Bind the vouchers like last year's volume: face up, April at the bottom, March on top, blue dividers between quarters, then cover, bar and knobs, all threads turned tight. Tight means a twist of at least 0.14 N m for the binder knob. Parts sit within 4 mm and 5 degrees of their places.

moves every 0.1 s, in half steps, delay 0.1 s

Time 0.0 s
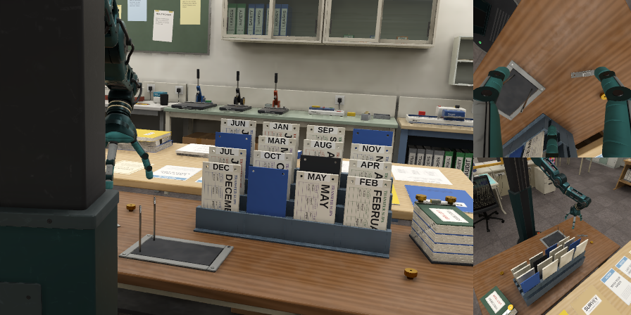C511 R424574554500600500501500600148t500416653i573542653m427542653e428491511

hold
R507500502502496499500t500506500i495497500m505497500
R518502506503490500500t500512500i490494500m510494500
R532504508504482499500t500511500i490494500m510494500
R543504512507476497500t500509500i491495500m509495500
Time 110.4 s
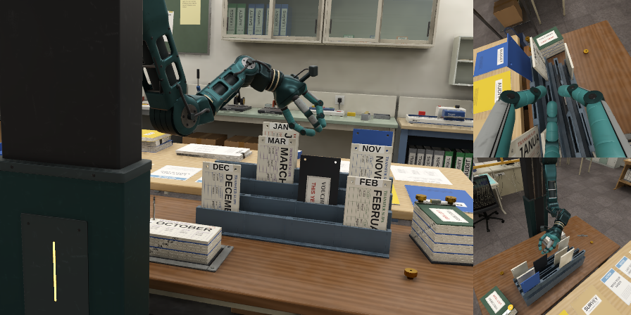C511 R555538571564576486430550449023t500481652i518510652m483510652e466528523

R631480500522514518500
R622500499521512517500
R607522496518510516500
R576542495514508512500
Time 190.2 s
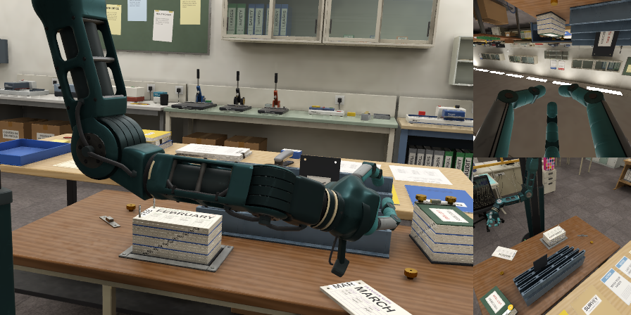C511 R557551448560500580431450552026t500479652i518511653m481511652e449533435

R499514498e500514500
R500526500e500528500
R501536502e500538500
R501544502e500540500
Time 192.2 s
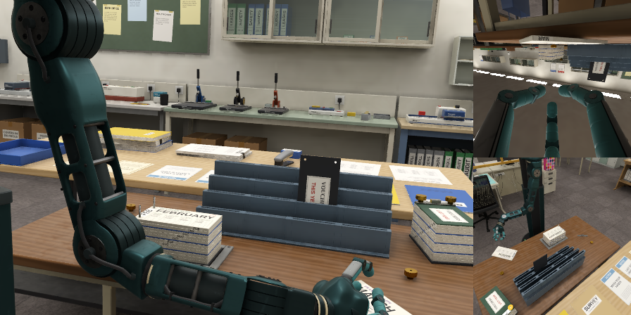C511 R557593448560500580431450552026t500479652i518511653m481511652e449572435

R500540500e500542500
R500540500e500542500
R500538500e498542501
R500532500e498542501
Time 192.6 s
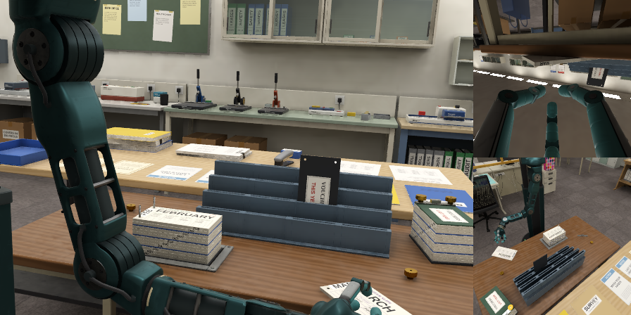C511 R557602447560500580431450552026t500479652i518511653m481511652e449581435

R500522500e498534501
R500510500
hold
hold
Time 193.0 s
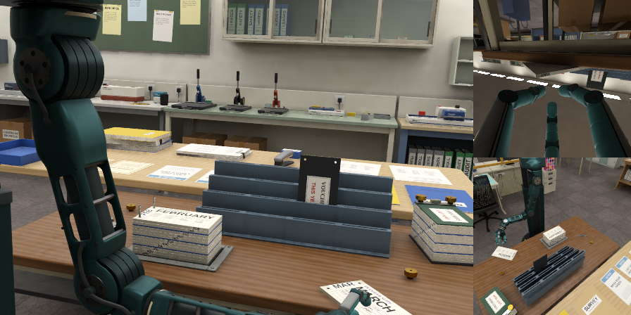C511 R557605447560500580431450552026t500479652i518511653m481511652e449588435

hold
R498514501
R498528501
R500536500
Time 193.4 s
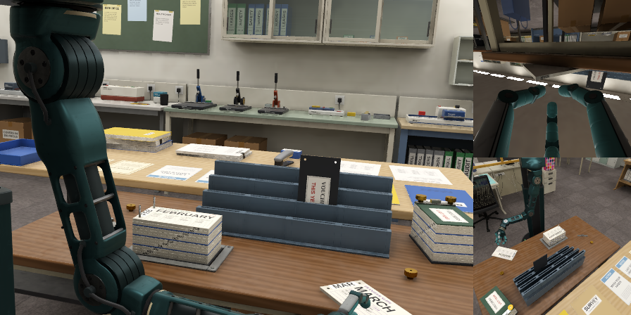C511 R557607448560500580431450552026t500479652i518511653m481511652e449588435

R500538500
R499534498501500502500
R499526498
R500516500
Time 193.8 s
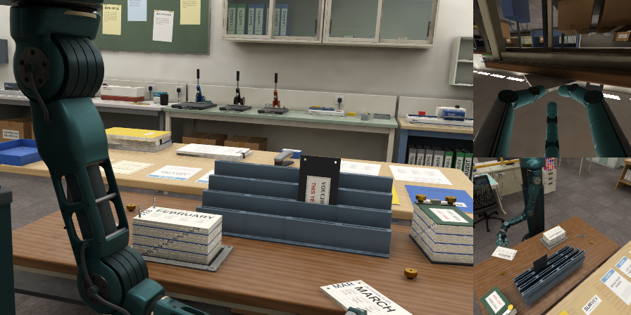C511 R557614447560500580431450552026t500479652i518511653m481511652e451587434

hold
hold
hold
R506498508
R513498516
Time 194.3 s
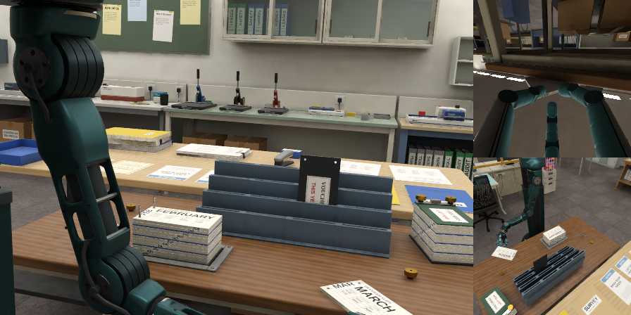C511 R557616447560500580431450552026t500479652i518511653m481511652e451587434

R515498519499498498500
R515500519
R514500517500500500500
R510500515
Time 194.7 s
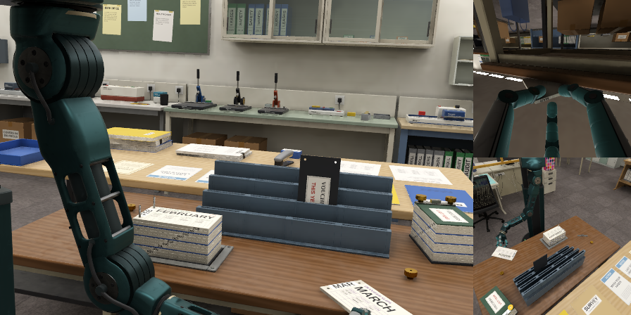C511 R560615451559500580430450552026t500479652i518511653m481511652e454586435

R509500511
R509500511
R508500509
R506500508
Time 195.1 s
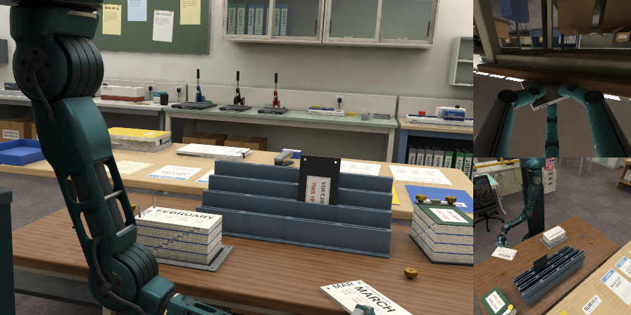C511 R562615454560500580430450552026t500479652i518511653m481511652e455586435

R504500505
hold
hold
Rt500502500i497498500m502499500
Rt500505500i495497500m504498500
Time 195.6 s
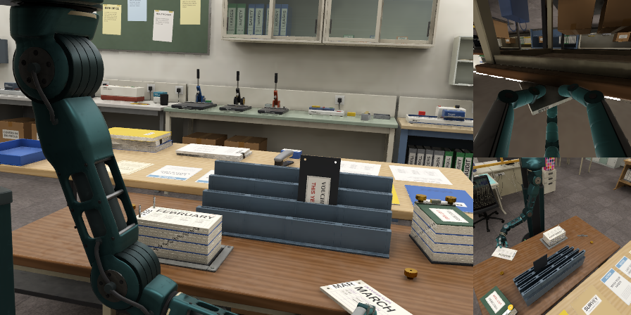C511 R563615455560500580430450552026t500479652i518511653m482511652e456586435

hold
Rt500505500i495497500m504498500
Rt500505500i495497500m504498500
Ri495497500m504497500
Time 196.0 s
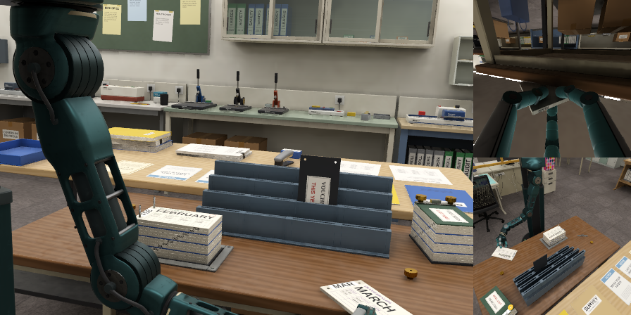C511 R563615455560500580430450552015t500484652i513508653m485509653e456586435

Rt500505500i495497500m500500499
Rt500505500i495497499m500500499
Rt500505500i499500499
Rt500505500
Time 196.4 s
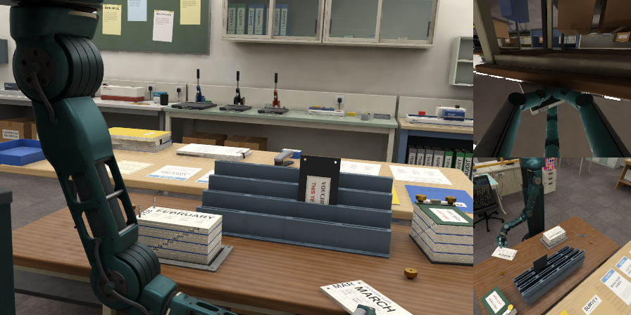C511 R563616455560500580430450552007t500490652i508505653m485509653e456586435

Ri499499500
Rt500508495i488493493m511493494
Rt500515489i477487484m522487486
Rt500521484i472484476m529483479
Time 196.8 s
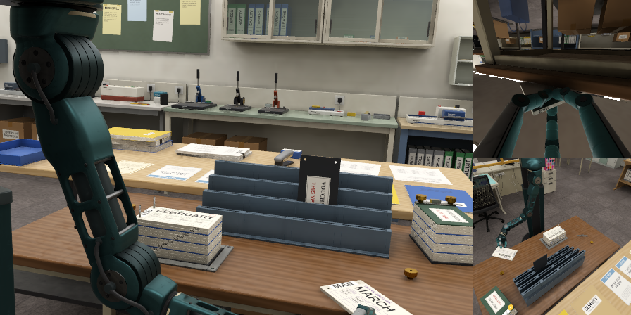C511 R563616455560500580431450552004t500493652i507504652m486508652e456586435

Rt500520486i473485478m527484480
Rt500515491i480488485m521488487
R500498500t500513492i481489487m519489488
R500490500
R500480500
R500468500
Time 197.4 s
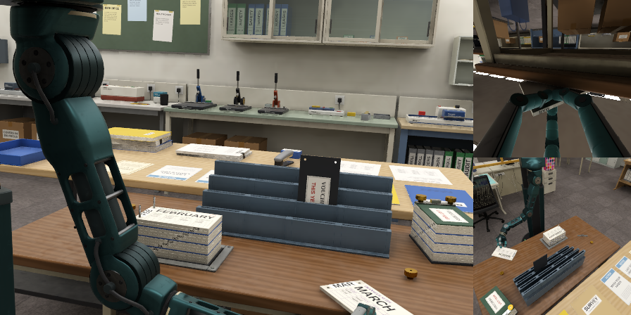C511 R563614455560500580431450552002t500493651i506503651m487507651e455586436

R498456501
R492442506500498500500t500516490i478488484m522487485
R483432514502494499500t500518489i476486481m525486483
R463426527502488499500t500520487i474485478m527484480
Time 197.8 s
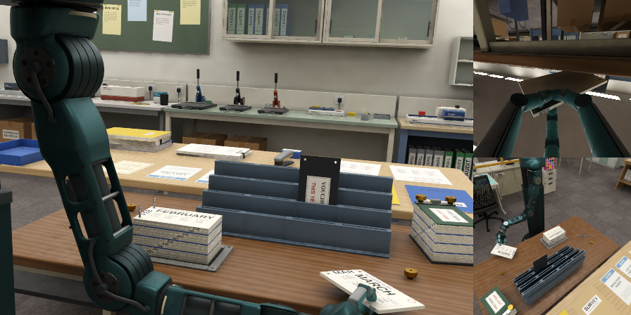C511 R562604456559501581430450551002t500494651i506503651m487508652e453587436

R440426543502482499500
R424432556502476496500
R415438563502472496500
R409446568502470496500
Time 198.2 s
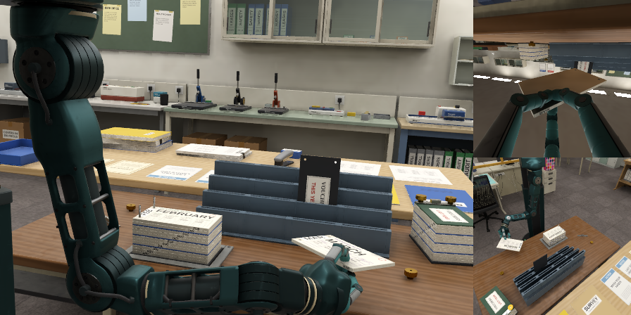C511 R548589466548500588423451541001t500494651i506503651m487507652e445589439

R407450570502468496500
R406454571503468497500
R404458572503468497500
R404460572502468496500
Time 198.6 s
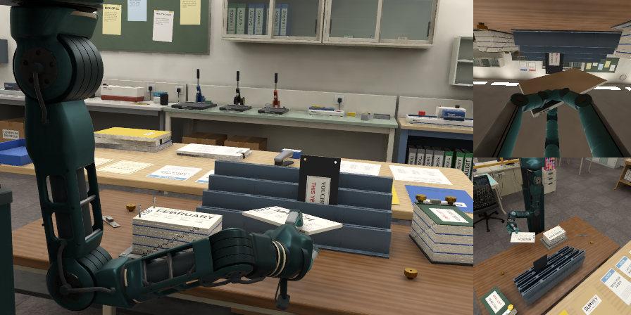C511 R528579481528499596416452524001t500494651i506503651m487507652e436590442

R404462572502466496500
R404464572500466497500
R401466572500468497500
R400470573503468497500
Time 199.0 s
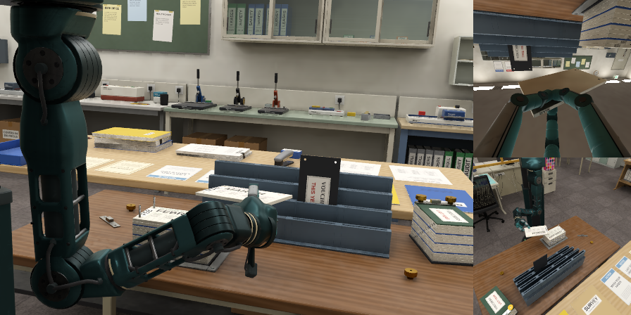C511 R507571496505499600411454504001t500494651i506503651m487507652e429591444

R401478575503468497500
R407490570502468496500
R416502562500472497500
R435524547502478499500
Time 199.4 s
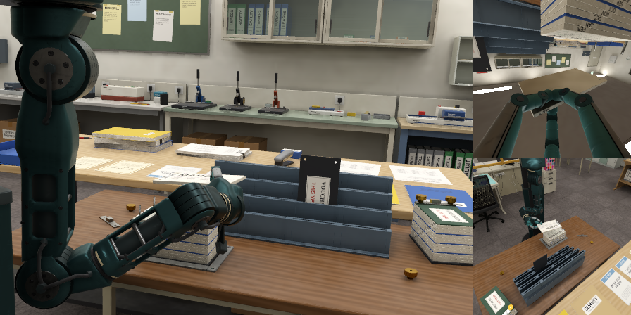C511 R485567511483498599412456484001t500494651i506503651m487507652e422590443

R455542531502484499500
R478546515
R494538505
R500522500
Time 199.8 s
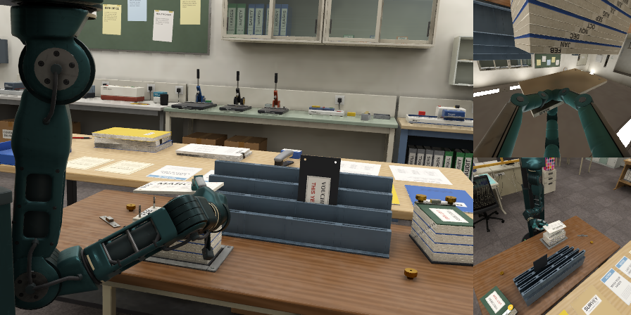C511 R477575517474498597413456476001t500494651i506503651m487507652e417590440

R500508500
hold
hold
R500502500
R501506502500498500500
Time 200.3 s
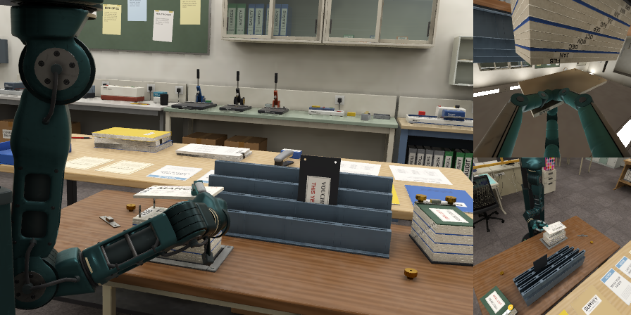C511 R477577517474498597413457476001t500494651i506503651m487507652e416590440

R501510502
R500510500502498499500
R500512500502498499500
R500512500
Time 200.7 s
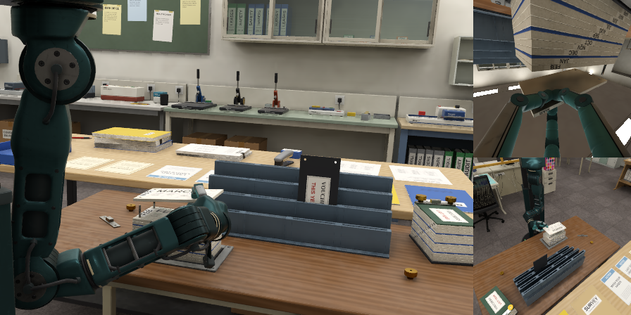C511 R477579517473498596413457475001t500494651i506503651m487507652e416590440

R501510502500498500500
R500512500
R500512500
R500512500
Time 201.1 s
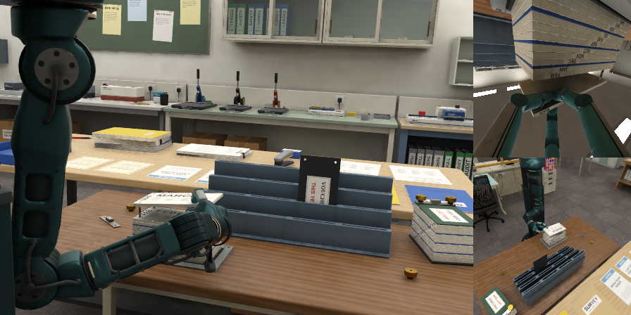C511 R477582517472498596413457474001t500494651i506503651m487507652e416590440

R500510500
R500510500
R500508500
hold
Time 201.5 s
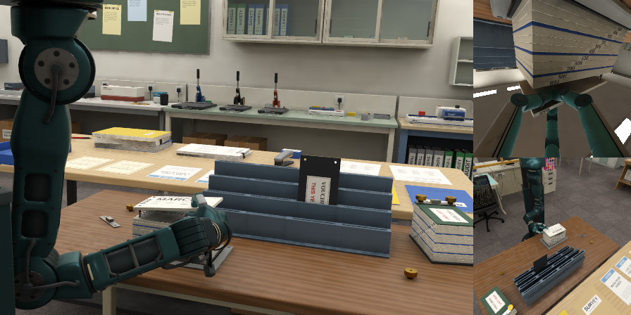C511 R477584517472498596413457474001t500494651i506503651m487507652e416590440

hold
R500500500
hold
R500502500
R500504500
R500506500
hold
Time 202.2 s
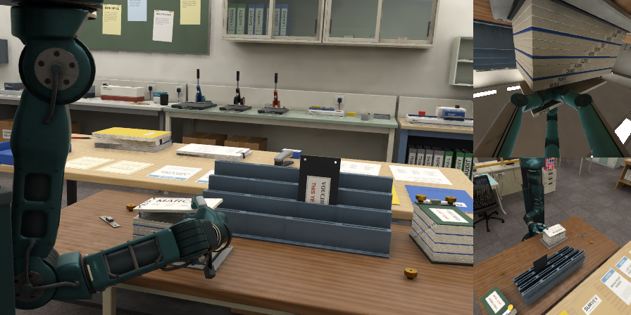C511 R477585517472498596413457474001t500494651i506503651m487507652e416590440

hold
hold
Rt500511494i484491490m516491491
Rt500501499i498499499m502499499
Rt500499500i501500500m499500500
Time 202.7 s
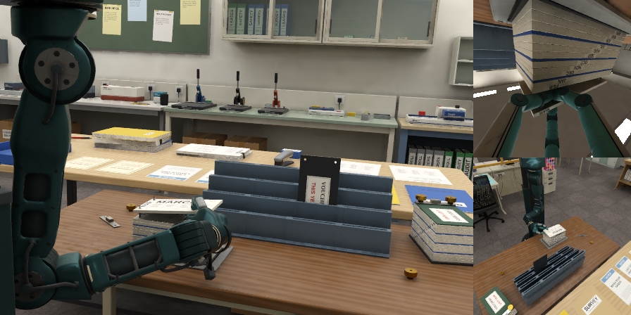C511 R477585517472498596413457474002t500494651i506503651m487508652e415590440

Rt500499500i501501500m499500500
Rt500498499i502501499m499500499
Rt500498499i502501499m499501499
Rt500497500i502501500m498501499
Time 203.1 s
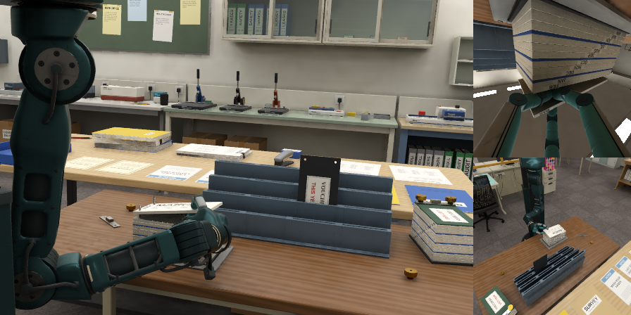C511 R477585517472498596413457474007t500491651i508504652m485509653e415590440

Ri502501500
R499500496t500498500m499500500
R501500489m502499500
R505500483m503498500
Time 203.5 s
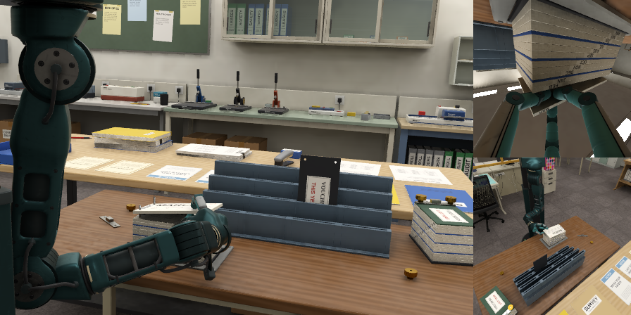C511 R477585517472498596413457474012t500488651i510506651m483510652e415590440

R507500479m504498500
R508500478m503498500
R507498477t500501500
R507496474
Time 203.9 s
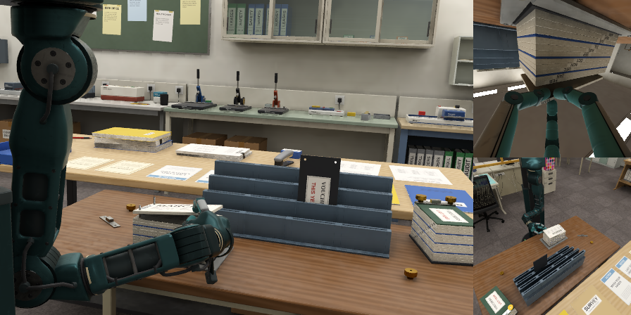C511 R479586512472498596413457474010t500487651i510506651m486508652e415590441

R509492470
R509490472t500501500
R504494486t500498500i502501500
Rt500497501i503502501m499500501
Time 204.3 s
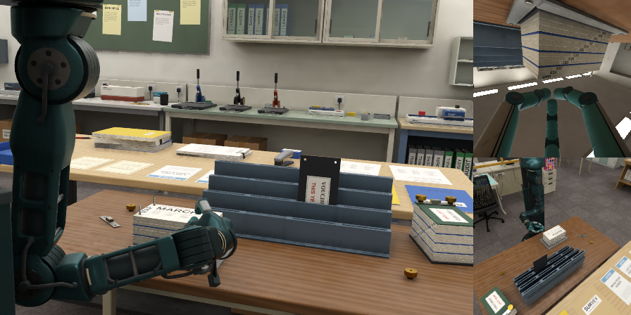C511 R480584507472498596413457474008t500489651i510506651m487507652e416590443

Rt500496501
R500500500
R500498500t500498501i502501501m499500500
R500492500e500492500
R500482500e500482500
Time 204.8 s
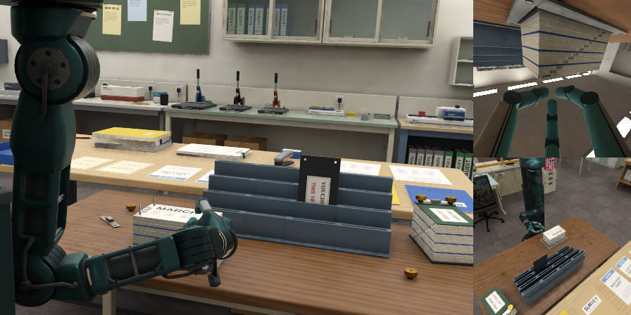C511 R480584507472498596413457474014t500485652i513508652m486508653e416590443

R500472500e500470500
R500462500e500462500
R500454500e503458500
R500446500e503458500
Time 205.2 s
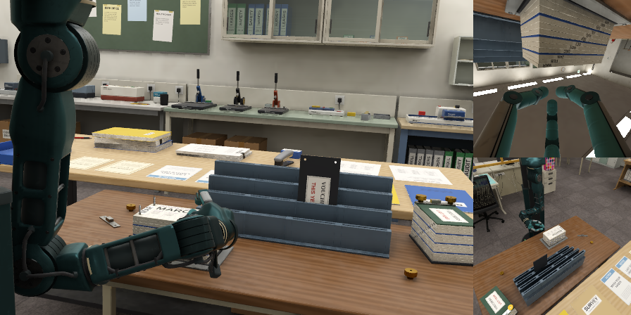C511 R480578507472498596413457474015t500484653i514508653m486508652e417584443

R500452500e503458500
R500456500e500458500
R500456500e500458500
R500460500e500458500
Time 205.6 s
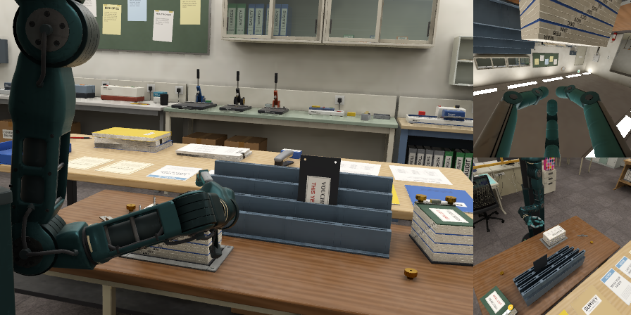C511 R480567507472498596413457474016t500484653i514508653m486508652e417575443

R500460500e500458500
R500458500e500458500
R500458500e500458500
R500458500e500458500
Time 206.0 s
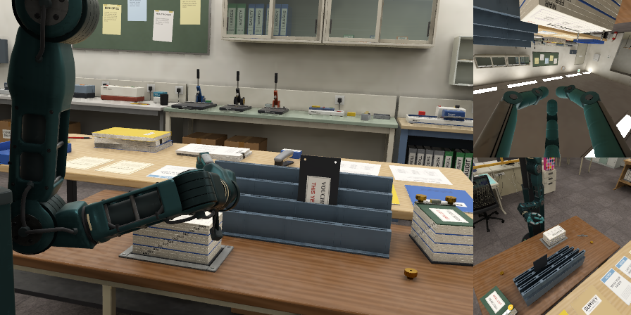C511 R480558507472498596413457474016t500484653i514508653m486508652e417566443

R500460500e500458500
R500458500e500458500
R500458500e500458500
R500458500e500458500
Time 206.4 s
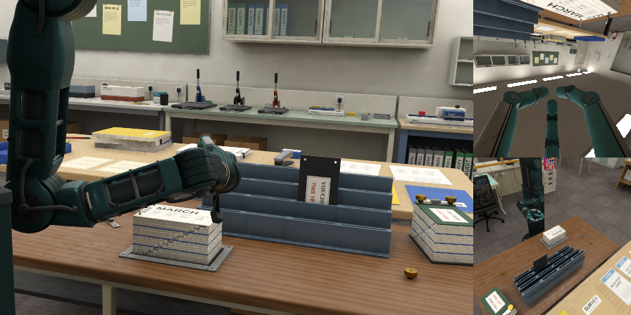C511 R480549507472498596413457474016t500484653i514508653m486508652e417557443

R500458500e500458500
R500460500e500458500
R500460500e500458500
R500458500e500458500
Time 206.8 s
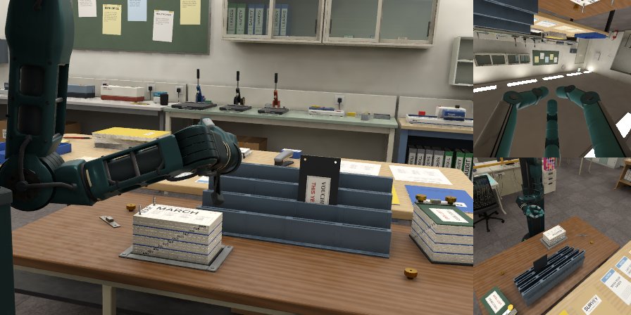C511 R480540507472498596413457474016t500484653i514508653m486508652e417548443

R500458500e500458500
R500458500e500458500
R500464500e500458500
R500472500e497458500
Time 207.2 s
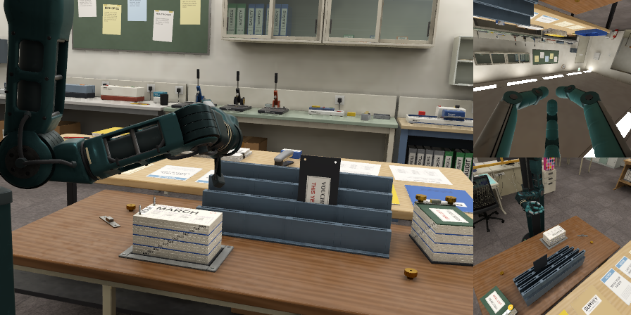C511 R480531507472498596413457474016t500484653i514508653m486508652e417539443

R500482500e497472500
R500490500e500488500
hold
hold
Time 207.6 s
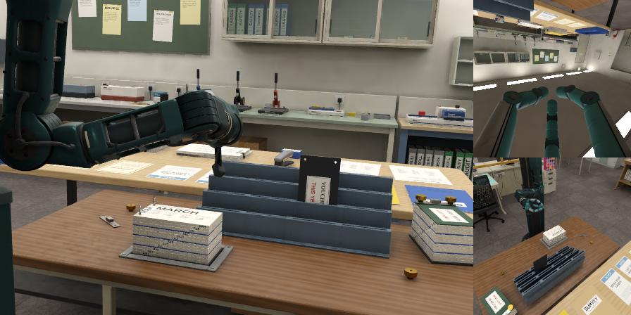C511 R480527507472498596413457474016t500484653i514508653m486508652e416533443

hold
R511502494495500497500t500496500i503502500m497502500
R524504488488500494500
R537506483481502492500t500497500
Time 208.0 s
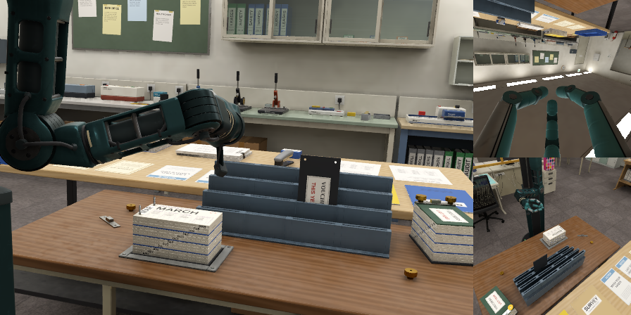C511 R482528506472501596413458475018t500482653i515509653m485509652e417533443

R546508478474502490500
R559510471467502488500
R568512466460502486500
R575516463455502482500
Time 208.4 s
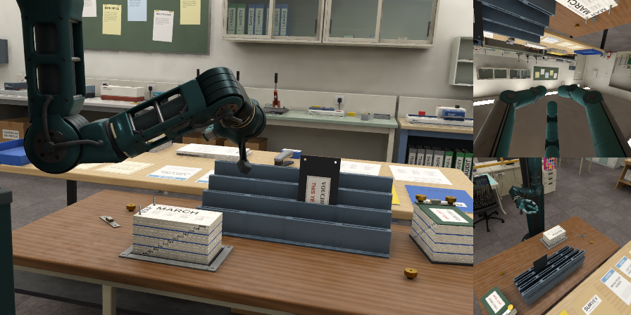C511 R493530500474523594409461485023t500480653i517510653m483510652e428534444

R581516460454504481500
R582516462452504482500
R582516462452504482500
R582516462451504480500
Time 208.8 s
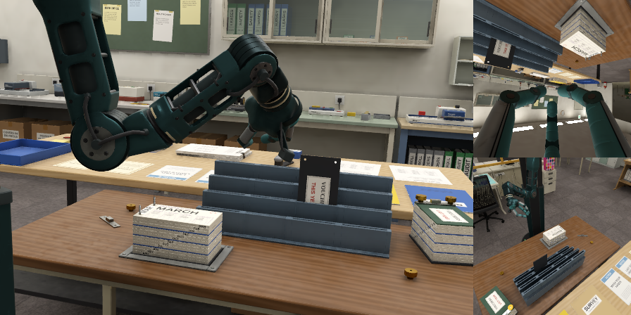C511 R510535491482556581405470499023t500480653i517510653m483510652e446532444

R581516460451504480500
R581516463451504480500
R581516463452504482500
R582516462452504482500
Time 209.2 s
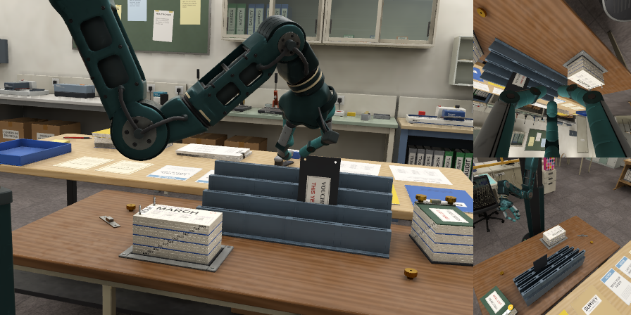C511 R529539482493583556402485510023t500480653i517510653m483510652e460528446

R581518463451504480500
R578518463454502481500
R575516465457502481500
R566514470461504483500
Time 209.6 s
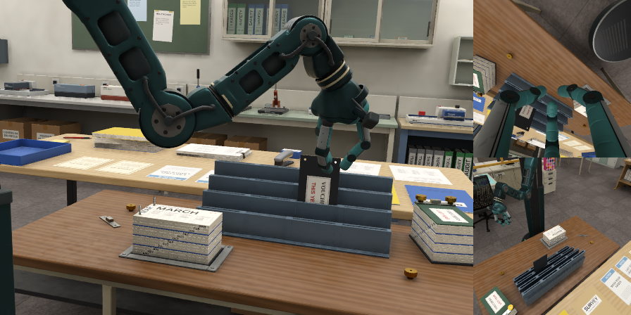C511 R546543473505597525401502514023t500480653i517510653m483510652e469523451

R557514475465504485500
R545512479473502489500
R532508485480500491500
R517506492
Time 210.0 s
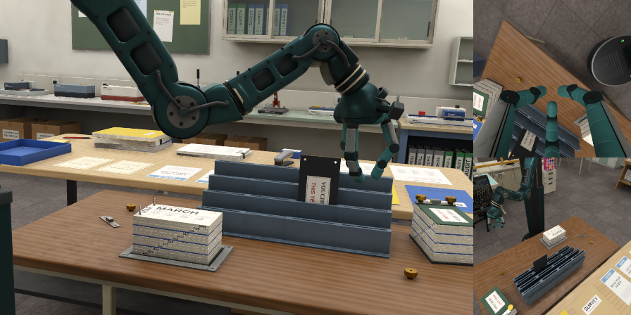C511 R558546467514599501402514514023t500480653i517510653m483510652e474520454

R506502498
hold
hold
B501500501
B507500508
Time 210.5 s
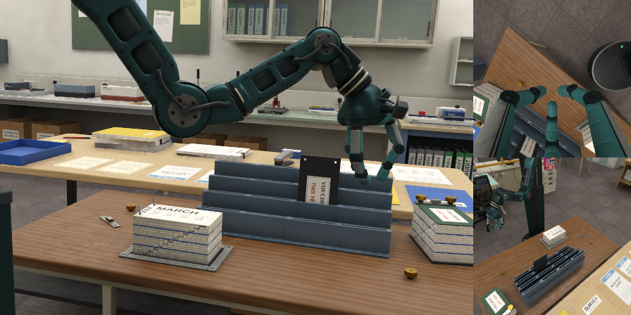C511 R559546466516599499402516513023t500480653i517510653m483510652e474519455

B519500521
B533501537
R504504512 B546502551
B555503560
